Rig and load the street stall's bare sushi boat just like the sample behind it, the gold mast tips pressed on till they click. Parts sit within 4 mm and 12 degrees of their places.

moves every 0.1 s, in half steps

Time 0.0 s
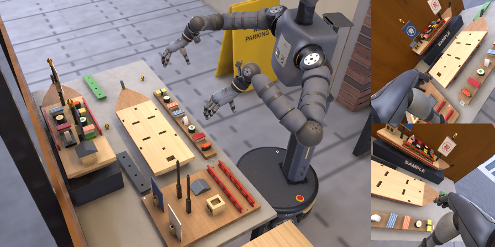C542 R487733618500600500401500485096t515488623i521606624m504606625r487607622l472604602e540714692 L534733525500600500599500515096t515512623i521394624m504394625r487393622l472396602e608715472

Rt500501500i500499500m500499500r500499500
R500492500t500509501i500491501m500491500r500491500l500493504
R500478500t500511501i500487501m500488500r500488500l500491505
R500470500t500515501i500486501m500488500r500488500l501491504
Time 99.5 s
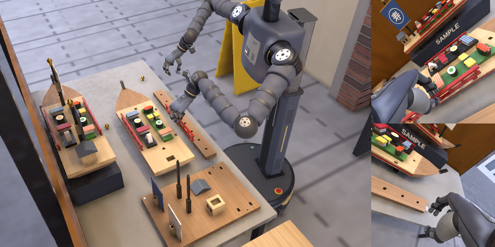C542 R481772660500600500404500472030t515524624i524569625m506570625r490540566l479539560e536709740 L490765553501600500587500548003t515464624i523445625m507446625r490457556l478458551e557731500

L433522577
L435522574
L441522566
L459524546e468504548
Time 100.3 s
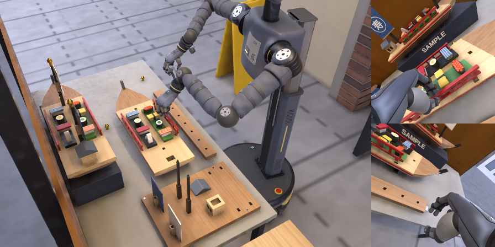C542 R481772659500600500404500472030t515524624i524569625m506570625r490540566l479539560e536708740 L472774573500600500587500548003t515464624i523445625m507446625r490457556l478458551e542734520

hold
L500500500
L502502501497502500500
L500506503496506502500
L499508502
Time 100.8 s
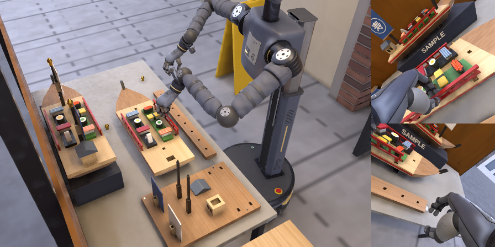C542 R481772660500600500404500472030t515524624i524569625m506570625r490540566l479539560e536708740 L472774573500600498588501547003t515464624i523445625m507446625r490457556l478458551e542734520

L501510498
L501510498498500499500
L500510500
hold
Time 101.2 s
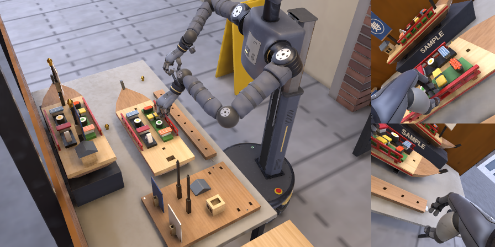C542 R481772660500600500404500472030t515524624i524569625m506570625r490540566l479539560e536708740 L472776573500600497589501546003t515464624i523445625m507446625r490457556l478458551e542735520

hold
hold
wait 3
L502498501
hold
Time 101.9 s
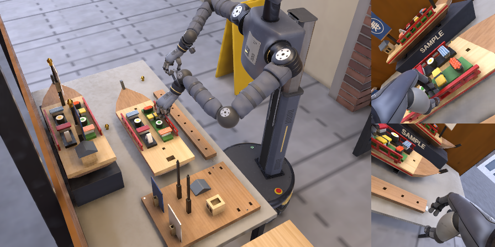C542 R481772660500600500404500472030t515524624i524569625m506570625r490540566l479539560e536708740 L472777573500600497589501546003t515464624i523445625m507446625r490457556l478458551e542735520

hold
hold
L500506500
L500512500
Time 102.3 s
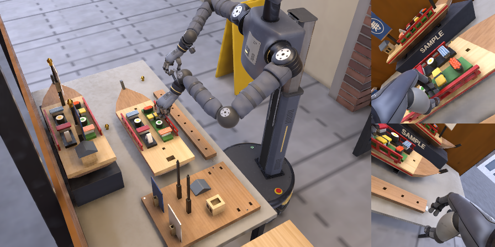C542 R481772660500600500404500472030t515524624i524569625m506570625r490540566l479539560e536708740 L472776573500600497589501546003t515464624i523445625m507446625r490457556l478458551e542736520

L500512500
L500506500t500491497i500503499m499506497
Lt500497499i500501500m500502499
Lt500501500i500499500m500499500
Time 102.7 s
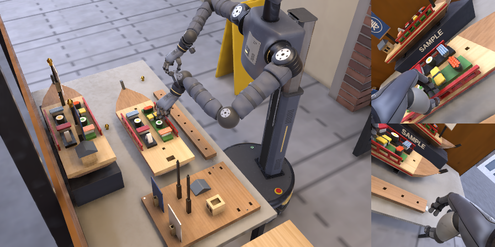C542 R481772660500600500404500472030t515524624i524569625m506570625r490540566l479539560e536708740 L472779573500600497589501546004t515465624i524445625m506446625r490457556l478458551e543736521

Lt500502500i500498500m500498500
Lt500503500i500496500m500497500
Lt500504500i500496500m500496500
Lt500503500
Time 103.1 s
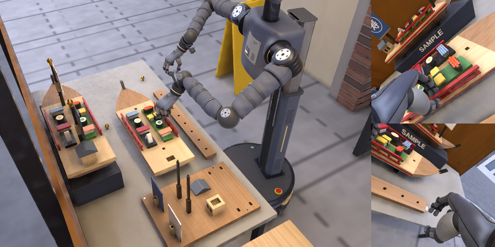C542 R481772660500600500404500472030t515524624i524569625m506570625r490540566l479539560e536708740 L472779573500600497589501546012t515468624i524441625m507442625r490457556l478458551e543736521

Lt500501500
L501498498t500499500
L501484498
L500466500i500499500m500497500r500501502l500501501
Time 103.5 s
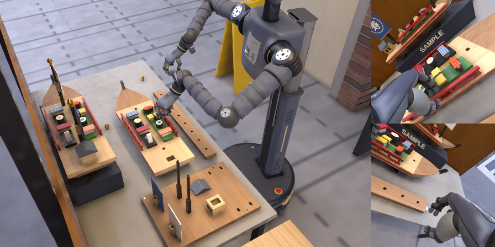C542 R481772660500600500404500472030t515524624i524569625m506570625r490540566l479539560e536708740 L472777573500600497589501546013t515468624i524440625m507441626r490457556l478458551e542736520

L500452500r500502506l501503503
L500446500t500503500i500496500m500495500r500501505l500501504
L500454500t500507500i500492500m500493500r500501503l501501503e488476496
L500466500t500506500i500493500r500500502l501501505
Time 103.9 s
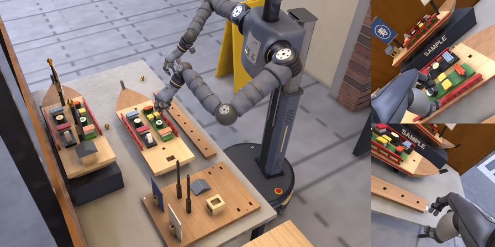C542 R481772660500600500404500472030t515524624i524569625m506570625r490540566l479539560e536708740 L472767573500600497589501546020t515471624i524436625m507435626r490459561l478460554e540732520

L500482500r500500502
L500494500r500500502l500500504
Lr500500502l500500502
Lr500500502
Lr500500502
Lr500500502
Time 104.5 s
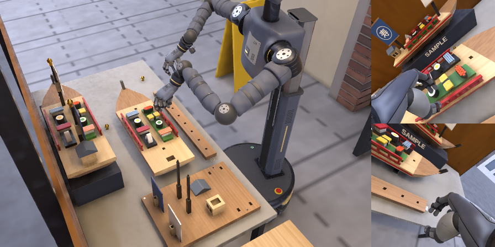C542 R481772660500600500404500472030t515524624i524569625m506570625r490540566l479539560e536708740 L472765573500600497589501546028t515474624i524432625m507432626r490459564l478461559e540730520

hold
L500502500
hold
hold
hold
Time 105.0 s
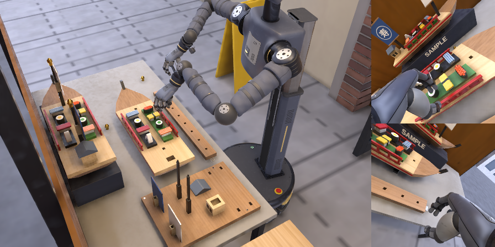C542 R481772660500600500404500472030t515524624i524569625m506570625r490540566l479539560e536708740 L472765573500600497589501546028t515474624i524432625m507432626r490459566l478461559e540730520

B504500497
B517500487
B533499475
R493506499 B544499466
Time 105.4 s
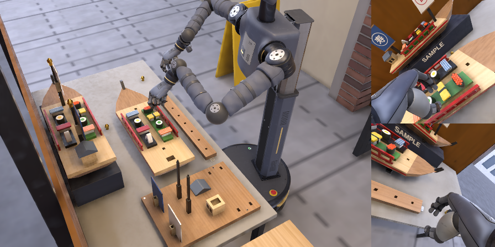C542 R475772663499600500403499477030t515524624i524569625m506570625r490540566l479539560e534708740 L462764578499600497591502541028t515474624i524432625m507432626r490459566l478461559e529730520

B546499465
R496502502 L496502502 B541499469
B528499478
hold
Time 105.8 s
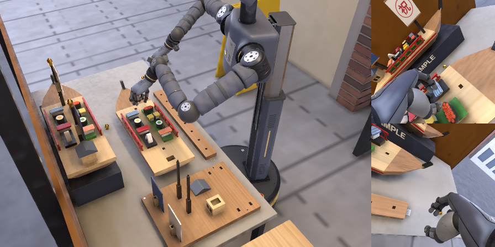C542 R462773671500600500401500485030t515524624i524569625m506570625r490540566l479539560e529708742 L442765586500600497594501534028t515474624i524432625m507432626r490459566l479461559e504730524

R510494497 L510494497
hold
hold
hold
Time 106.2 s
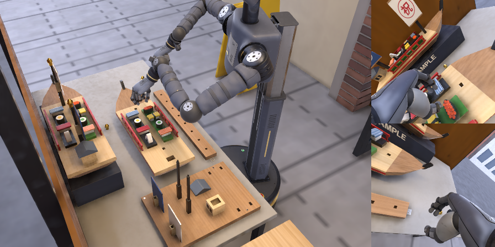C542 R464772670500600500401500485030t515524624i524569625m506570625r490540566l479539560e529708742 L444765585499600497594501534028t515474624i524432625m507432626r490459566l479461559e504730524

hold
hold
hold
L503498500
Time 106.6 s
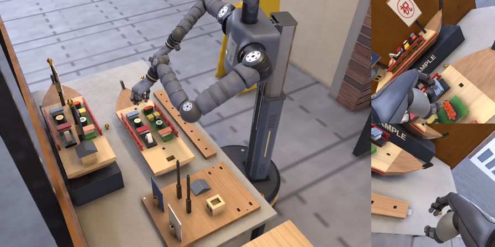C542 R464772670500600500401500485030t515524624i524569625m506570625r490540566l479539560e529708742 L444765585499600497594501534028t515474624i524432625m507432626r490459566l479461559e504730523

hold
L501502496
L517500478504500501500
L539500457509498505500
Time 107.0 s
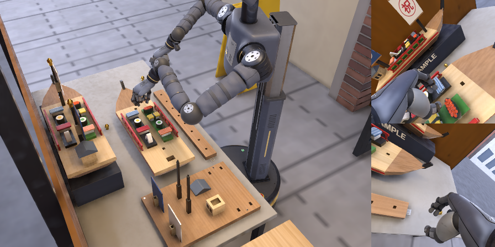C542 R463773670500600500401500485030t515524624i524569625m506570625r490540566l479539560e529708742 L445765584499600499594501534028t515474624i524432625m507432626r490459566l479461559e505731521

L557500433512498507500
L568502419515498507500
L571502416518498506500e591500396
L571502416518498506500
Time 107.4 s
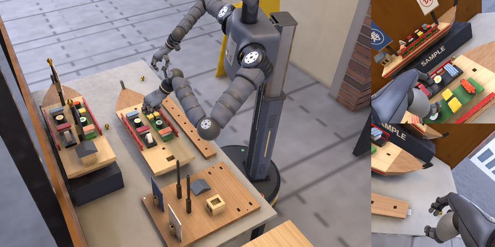C542 R463772670500600500401500485030t515524624i524569625m506570625r490540566l479539560e529708742 L461765565493599511593502536028t515474624i524432625m507432626r490459566l479461559e521733501

L572502417518498506500
L572502417517498508500
L572502414517496508500
L572504414515496507500
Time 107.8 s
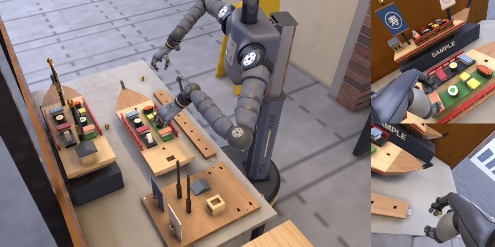C542 R463772670500600500401500485030t515524624i524569625m506570625r490540566l479539560e529708742 L476765547487596524592503539028t515474624i524432625m507432626r490459566l479461559e549727481

L571504416516498505500
L569502414518498506500
L569502412517498508500
L568502413517498508500
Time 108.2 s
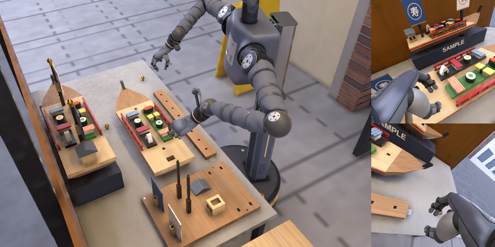C542 R463772670500600500401500485030t515524624i524569625m506570625r490540566l479539560e529708742 L491766529481592535591503540028t515474624i524432625m507432626r490459566l479461559e578702472

L564502411517498508500e586366516
L560500407517498508500e578398527
L556500405518498506500
L555504403518498506500
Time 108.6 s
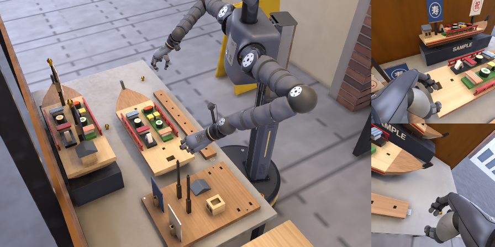C542 R463772670500600500401500485030t515524624i524569625m506570625r490540566l479539560e529708742 L502766512476586545591503542028t515474624i524432625m507432626r490459566l479461559e596679476

L552506401518498506500
L547506400518498506500
L539506398517498508500
L529504398517498508500
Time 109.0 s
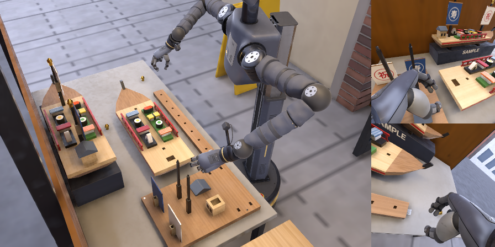C542 R464772670500600500401500485030t515524624i524569625m506570625r490540566l479539560e529708742 L513767487470577556590503545028t515474624i524432625m507432626r490459566l479461559e609681481

L520504396517498508500
L514504394517498508500e483530486
L508506392518498506500e469534481
L501506392518498506500e451538475
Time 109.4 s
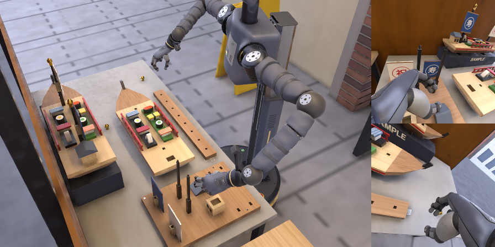C542 R463772670500600500401500485030t515524624i524569625m506570625r490540566l479539560e529708742 L515768464465567566589501546028t515474624i524432625m507432626r490459566l479461559e605687478

L496510391517498508500
L489512393515496507500
L484518404514496505500
L479524423514498505500
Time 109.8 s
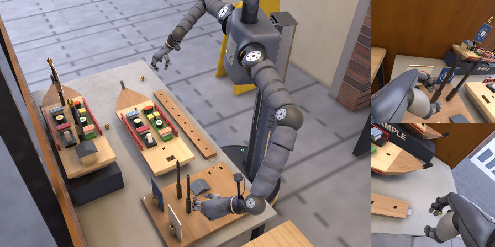C542 R463772670500600500401500485030t515524624i524569625m506570625r490540566l479539560e529708742 L512770442461557572588500548028t515474624i524432625m507432626r490459566l479461559e587696472

L472532458511498506500
L467536490506498505500
L475532513506498502500
L483526522506498502500
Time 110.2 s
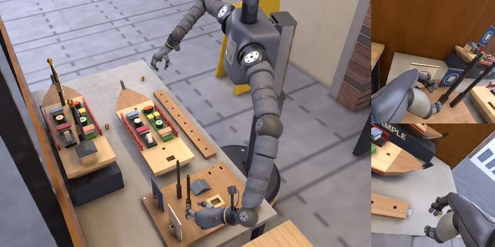C542 R463772670500600500401500485030t515524624i524569625m506570625r490540566l479539560e529708742 L506777441459551575588500548028t515474624i524432625m507432626r490459566l479461559e572706472

L492514514
L496504505
hold
hold
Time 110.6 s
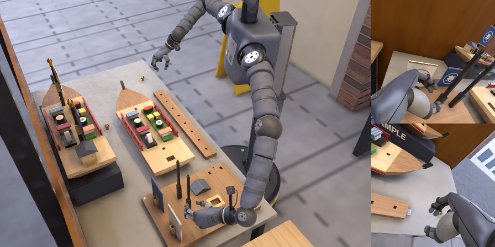C542 R463772670500600500401500485030t515524624i524569625m506570625r490540566l479539560e529708742 L505778442458550576587500549028t515474624i524432625m507432626r490459566l479461559e571707472

L493508515500498500500
L484516531500496500500
L481518534
L484518528
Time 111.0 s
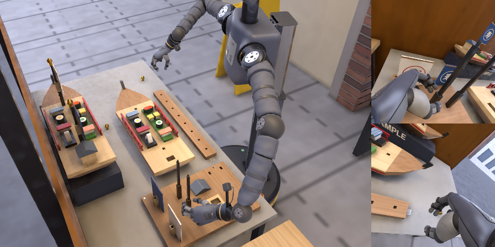C542 R463772670500600500401500485030t515524624i524569625m506570625r490540566l479539560e529708742 L503781447457550575587500550028t515474624i524432625m507432626r490459566l479461559e573706472

L491512515
hold
hold
Lt500496500i500504500m500505500
Lt500495500i500505500m500506500
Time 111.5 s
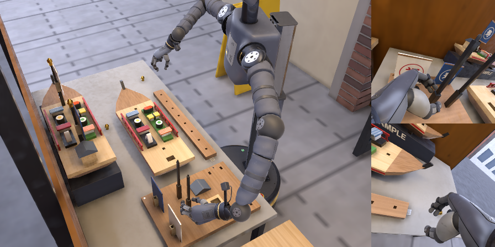C542 R463772670500600500401500485030t515524624i524569625m506570625r490540566l479539560e529708742 L501782449457550575586500550027t515474624i524432625m507432626r490459566l479461559e573706472

Li500505500m500506500
Lt500496500i500505500m500506500
Lt500496500i500505500m500506500
Lt500496500i500505500m500506500
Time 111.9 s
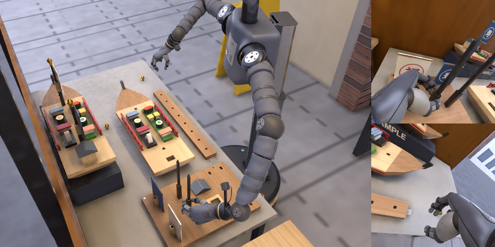C542 R463772670500600500401500485030t515524624i524569625m506570625r490540566l479539560e529708742 L501782449457550575586500550015t515469624i524439625m507440626r490459566l479461559e573706472

Lt500501500i500505500m500501499
Lt500499500i500502500m500503499
Lt501490497i499503498m499506497r500500499
Lt502480494i499506497m499509496r500500497l501500498
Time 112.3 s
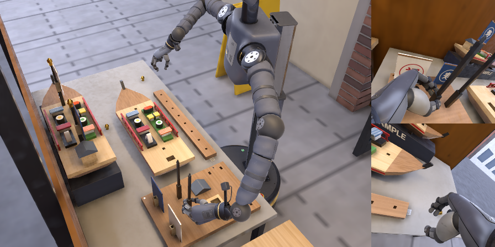C542 R463772670500600500401500485030t515524624i524569625m506570625r490540566l479539560e529708742 L501782449457550575586500550013t515470625i524442626m507442626r490459566l479461559e573706472

L500498500t503475491i498509496m499511495
L500482500t502477492r500500497l501499497
L499466502r500500497
L501454506l501500497
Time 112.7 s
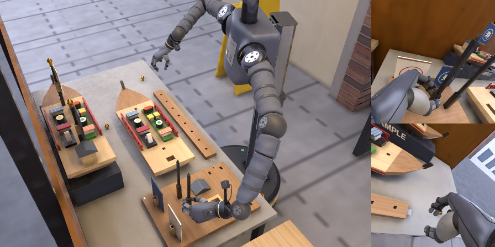C542 R463772670500600500401500485030t515524624i524569625m506570625r490540566l479539560e529708742 L501779449457550575586500550011t515467624i523442625m506442626r490459562l479460556e575703472

L501446511r500500497l500500498
L502446530
L504446554r500499497l500500498
L505452578
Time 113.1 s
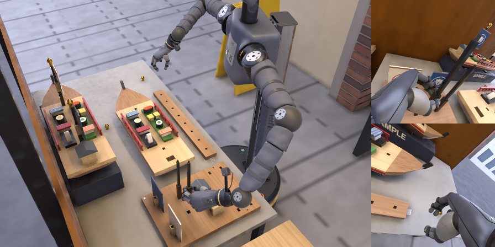C542 R463772670500600500401500485030t515524624i524569625m506570625r490540566l479539560e529708742 L502768456457550575586500550011t515467624i523442625m506442626r490459559l479460554e588696473

L506460593r500499497l500499498e575470521
L506470603e567482522
L505476605
L505482605r499499499l500499499
